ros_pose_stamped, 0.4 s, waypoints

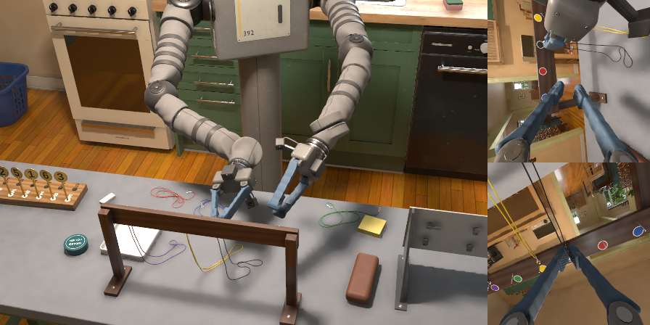R 854 -269 1017, 91 -41 -4, 41 88 26, 1. L 840 -126 1012, 61 -68 -41, -20 36 -91, 20. Camera 1907 -356 1965, -79 12 -60, 18 98 -5
right_pose: {position: {x: 0.8535, y: -0.2693, z: 1.0173}, orientation: {x: 0.243, y: 0.678, z: -0.058, w: 0.692}}
right_gripper: {position: 0.0007}
left_pose: {position: {x: 0.8399, y: -0.1261, z: 1.0120}, orientation: {x: -0.264, y: 0.796, z: -0.501, w: 0.215}}
left_gripper: {position: 0.0200}

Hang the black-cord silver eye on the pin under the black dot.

right_pose: {position: {x: 0.8622, y: -0.2734, z: 1.0104}, orientation: {x: 0.242, y: 0.678, z: -0.058, w: 0.691}}
right_gripper: {position: 0.0000}
left_pose: {position: {x: 0.8398, y: -0.1260, z: 1.0120}, orientation: {x: -0.264, y: 0.796, z: -0.501, w: 0.215}}
